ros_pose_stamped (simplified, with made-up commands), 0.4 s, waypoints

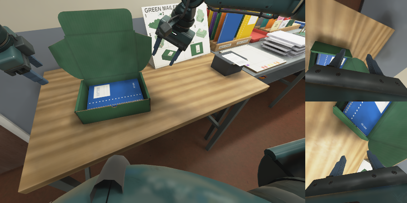R 537 -169 165, 28 25 -93, 54 75 37, 64. L 536 246 165, 41 -6 -91, 88 28 37, 64. Base. Head -14 46. Camera 107 -20 395, 67 -17 -72, -24 -97 0
right_pose: {position: {x: 0.5373, y: -0.1694, z: 0.1654}, orientation: {x: 0.309, y: 0.931, z: 0.166, w: 0.096}}
right_gripper: {position: 0.0640}
left_pose: {position: {x: 0.5357, y: 0.2461, z: 0.1654}, orientation: {x: 0.590, y: 0.780, z: 0.102, w: 0.183}}
left_gripper: {position: 0.0640}
base: {forward: 0.0000, left: 0.0000, turn_left: 0.000}
head: {pan: -0.245, tilt: 0.806}

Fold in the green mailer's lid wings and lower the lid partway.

right_pose: {position: {x: 0.5774, y: -0.1765, z: 0.1869}, orientation: {x: 0.381, y: 0.894, z: 0.204, w: 0.117}}
left_pose: {position: {x: 0.5750, y: 0.2528, z: 0.1877}, orientation: {x: 0.698, y: 0.670, z: 0.123, w: 0.221}}
head: {pan: -0.243, tilt: 0.803}
